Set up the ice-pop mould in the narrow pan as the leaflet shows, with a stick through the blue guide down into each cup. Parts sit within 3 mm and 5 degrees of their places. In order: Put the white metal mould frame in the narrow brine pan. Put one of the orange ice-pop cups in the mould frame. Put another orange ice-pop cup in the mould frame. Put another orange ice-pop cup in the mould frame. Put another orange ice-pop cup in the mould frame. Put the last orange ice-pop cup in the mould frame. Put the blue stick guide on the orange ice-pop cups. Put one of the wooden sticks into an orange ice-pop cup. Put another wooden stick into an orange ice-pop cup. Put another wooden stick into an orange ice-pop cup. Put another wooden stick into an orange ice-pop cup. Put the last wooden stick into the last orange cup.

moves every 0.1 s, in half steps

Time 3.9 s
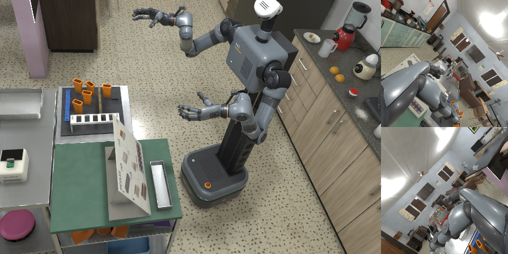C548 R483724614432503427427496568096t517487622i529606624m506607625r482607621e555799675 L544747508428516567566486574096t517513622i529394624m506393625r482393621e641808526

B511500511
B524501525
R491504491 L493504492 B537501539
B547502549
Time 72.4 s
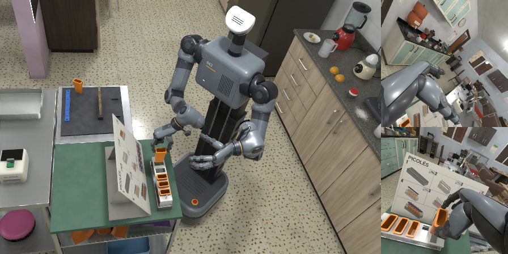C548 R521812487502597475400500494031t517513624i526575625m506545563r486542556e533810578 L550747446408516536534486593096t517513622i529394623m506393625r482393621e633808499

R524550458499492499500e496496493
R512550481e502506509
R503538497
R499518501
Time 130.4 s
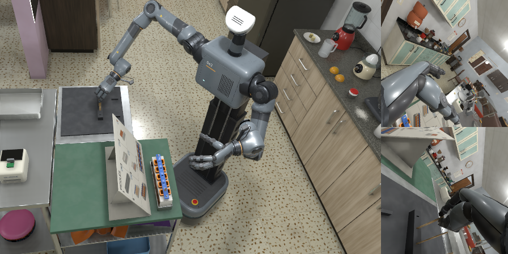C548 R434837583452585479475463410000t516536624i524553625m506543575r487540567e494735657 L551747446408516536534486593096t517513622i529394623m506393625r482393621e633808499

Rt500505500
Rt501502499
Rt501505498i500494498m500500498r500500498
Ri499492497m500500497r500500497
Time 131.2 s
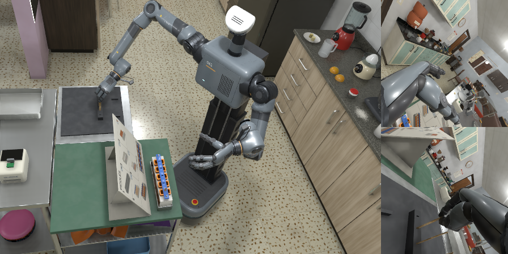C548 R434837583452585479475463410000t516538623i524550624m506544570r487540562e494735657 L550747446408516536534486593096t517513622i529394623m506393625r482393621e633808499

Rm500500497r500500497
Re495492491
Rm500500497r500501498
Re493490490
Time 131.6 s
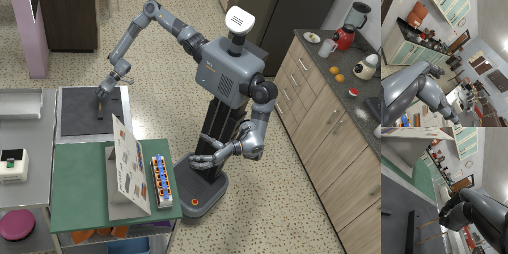C548 R434837583452585478475463410000t516538623i524550624m506544567r487541559e493734656 L550747446408516536534486593096t517513622i529394623m506393625r482393621e633809499

R501494501
R500474500
R506456500
R510438493
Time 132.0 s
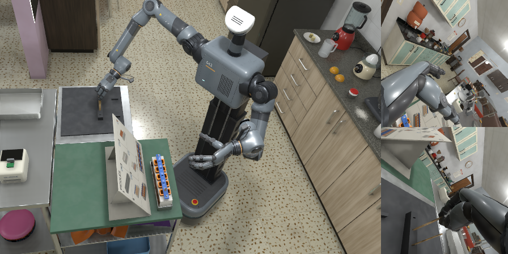C548 R435832583452585479475463410000t516538623i524550624m506544565r487541559e493727653 L550746446408516536534486593096t517513622i529394623m506393625r482393621e633808499

R523436484
R548450464e511444479
R569464445e509464486
R577474437
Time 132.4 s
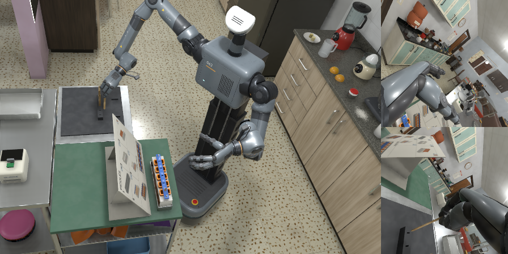C548 R444821575452585479475463410000t516538623i524550624m506544565r487541559e495714647 L550747446408516536534486593096t517513622i529394623m506393625r482393621e633808499

R582480438
R582478435
R582478432
R579478430499498499500
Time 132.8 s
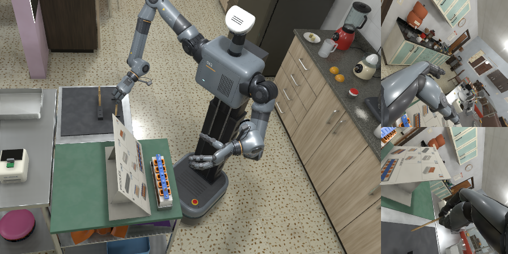C548 R462816561452585479475463410000t516538623i524550624m506544565r487541559e495714647 L550747446408516536534486593096t517513622i529394623m506393625r482393621e633808499

R575480428
R569480428
R562482435e493638545
R543486452
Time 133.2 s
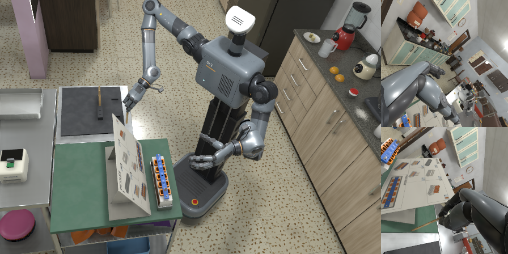C548 R477811545453585478475463410000t516538623i524550624m506544565r487541559e492734654 L550747446408516536534486593096t517513622i529394623m506393625r482393621e633808499

R525492471
R519494477
R518494478
R518494478
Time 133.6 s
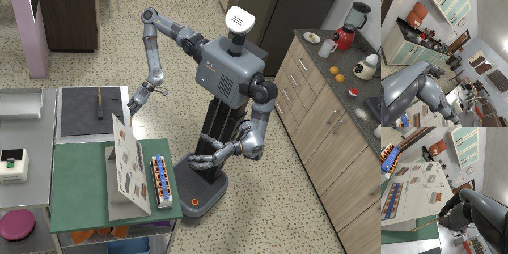C548 R482810539453585478476463410000t516538623i524550624m506544565r487541559e491747655 L550747446408516536534486593096t517513622i529394623m506393625r482393621e633808499

R524496473500498500500e506578497
R524496473e544644509
R518494478e585684509
R515492481500502500500e595670488
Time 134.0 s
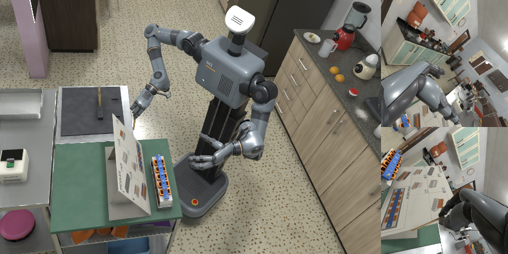C548 R486809534453585477477463410000t516538623i524550624m506544565r487541559e500774655 L550747446408516536534486593096t517513622i529394623m506393625r482393621e633808499

R519490474e552606468
R522490468e509550459
R520494468
R521492464
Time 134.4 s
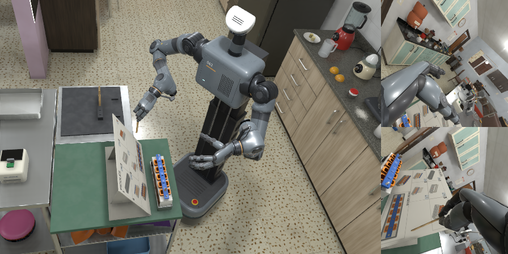C548 R491807528453585478476463410000t516538623i524550624m506544565r487541559e506790648 L551747446408516536534486593096t517513622i529394623m506393625r482393621e633808499

R533486445
R550480424
R557476412501498499500
R559476407
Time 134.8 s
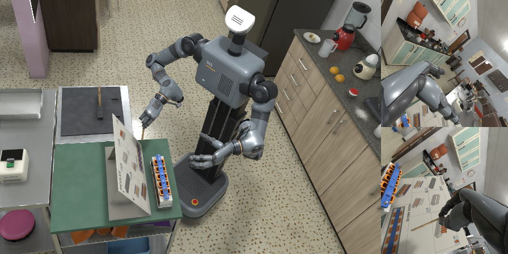C548 R500803513453585478476463410000t516538623i524550624m506544565r487541559e503800626 L550746446408516536534486593096t517513622i529394623m506393625r482393621e633808499

R556476407e499522373
R554476412e505510378
R554476414e513504384
R556476413499498499500e521498388
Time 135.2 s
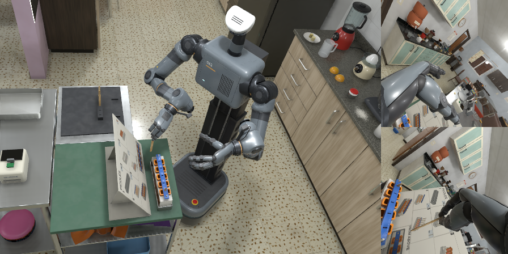C548 R512798493453586478476464410000t516538623i524550624m506544565r487541559e504803599 L550747446408516536534486593096t517513622i529394623m506393625r482393621e633808499

R556476410e525490392
R556480410e529484399
R554490412e528476409
R553506416e509460421
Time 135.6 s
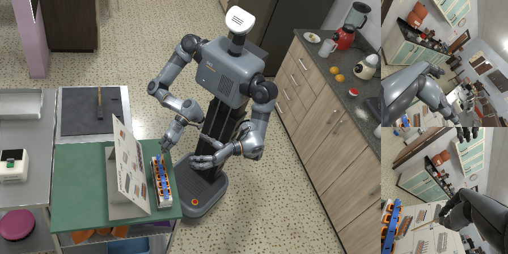C548 R523794475454586478477464410000t516538623i524550624m506544565r487541559e510800576 L550747446408516536534486593096t517513622i529394623m506393625r482393621e633808499

R539538434e496464449
R524564456e501488480
R511566479
R503554494
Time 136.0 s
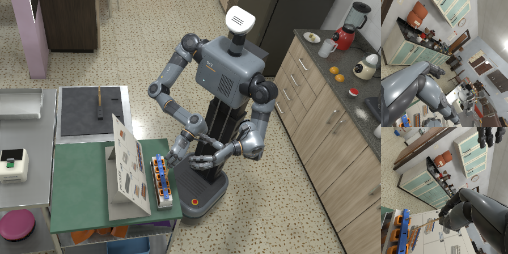C548 R531805462453586478477464410000t516538623i524550624m506544565r487541559e511796569 L550747446408516536534486593096t517513622i529394623m506393625r482393621e633808499

R499530501
R499510501
hold
hold
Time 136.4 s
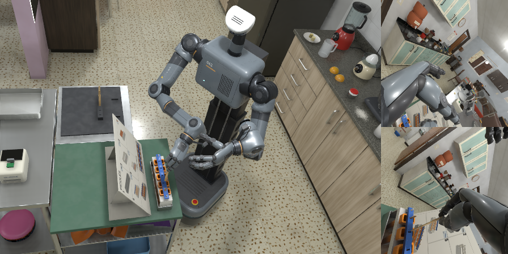C548 R531809462454586477477464410000t516538623i524550624m506544565r487541559e512797570 L550747446408516536534486593096t517513622i529394623m506393625r482393621e633808499

R496508498
R493514498
R494514500
R497512500
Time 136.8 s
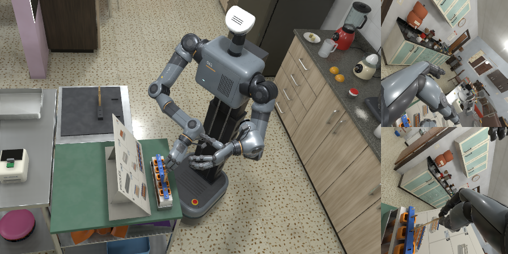C548 R530811462454586477477464410000t516538623i524550624m506544565r487541559e512797571 L550747446408516536534486593096t517513622i529394623m506393625r482393621e633808499

R500512500
R500514500
hold
hold
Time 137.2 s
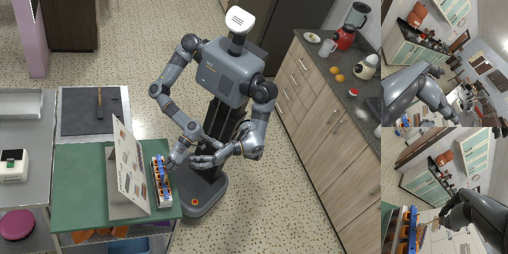C548 R530813462454586477477464410000t516538623i524550624m506544565r487541559e512798571 L550747446408516536534486593096t517513622i529394623m506393625r482393621e633808499

hold
R499520501500500497500
R497542500500502497500
R499558499501502499500
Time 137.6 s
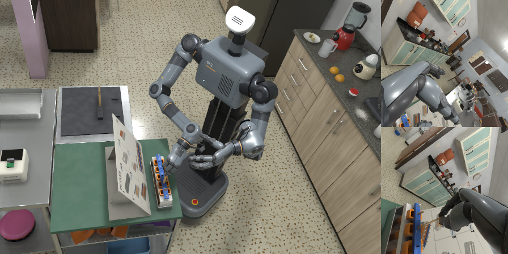C548 R529818462455586478476464410000t516538623i524550624m506544565r487541559e513799572 L550747446408516536534486593096t517513622i529394623m506393625r482393621e633808499

R499564499501502499500e505506506
R499560499500502497500
R496546498500502497500
R499526499
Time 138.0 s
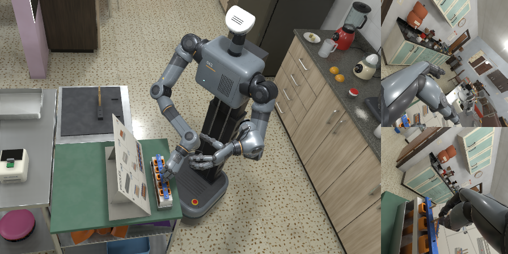C548 R529831461456587479474465410000t516538623i524550624m506544565r487541559e514800573 L550747446408516536534486593096t517513622i529394623m506393625r482393621e633808499

hold
R501500501
hold
Rt502505499i500496499m500501500r500501499
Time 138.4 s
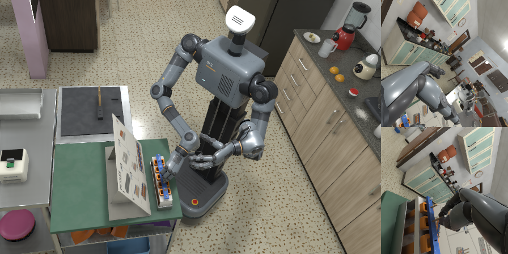C548 R529831461456587479474465410000t516538623i524550625m506544565r487541559e514800574 L550747446408516536534486593096t517513622i529394623m506393625r482393621e633808499

R500500500t501502500i500499500r500501500
R500502500t500499500i500501500m500499500r500499500
Rt500499500m500499500r500499501
Rt500498499i500502499
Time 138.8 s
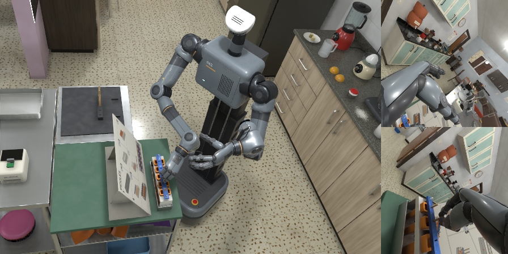C548 R529832461456587479474465410000t516537624i524552625m506543565r487541559e514800574 L550747446408516536534486593096t517513622i529394623m506393625r482393621e633808499

Rt500498500i500502500
Rt500494500i501508500m500500502r500500501
Rt500489500i501513500m500500505r500499504
R500496500t501492500m500500506r500499505
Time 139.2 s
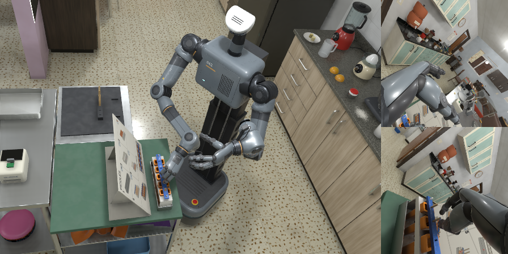C548 R529832461456587479474465410003t516531623i525559624m506543567r487541560e514800574 L550747446408516536534486593096t517513622i529394623m506393625r482393621e633808499

R500478500m500500506r500500505
R498462507m500501505r500500504
R486466538501500501500
R470482571500500503500e462508559
